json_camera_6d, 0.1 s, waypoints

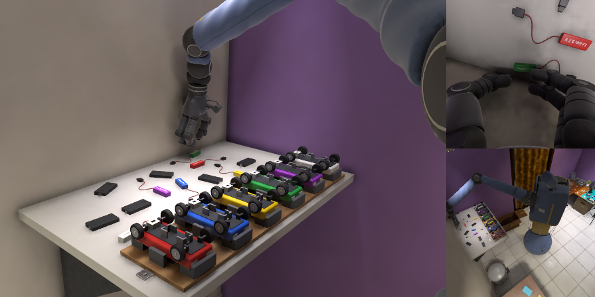R -98 -25 1304, -9 87 48, -48 38 -79, 30, tips 0 -27 159, 15 25 160, -15 25 160. Base. Camera 1231, 3 -95 -31
{"arm": {"position": [-0.098, -0.025, 1.304], "rotation": [0.872, 0.304, -0.384, -0.481, 0.383, -0.789], "gripper": 0.030, "thumb": [0.000, -0.027, 0.159], "index": [0.015, 0.025, 0.160], "middle": [-0.015, 0.025, 0.160]}, "base": [0.000, 0.000, 0.000]}

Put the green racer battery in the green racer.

{"arm": {"position": [-0.099, -0.026, 1.304], "rotation": [0.872, 0.308, -0.381, -0.481, 0.385, -0.788], "gripper": 0.030, "thumb": [0.000, -0.028, 0.159], "index": [0.015, 0.025, 0.160], "middle": [-0.015, 0.025, 0.160]}, "base": [0.000, 0.000, 0.000]}
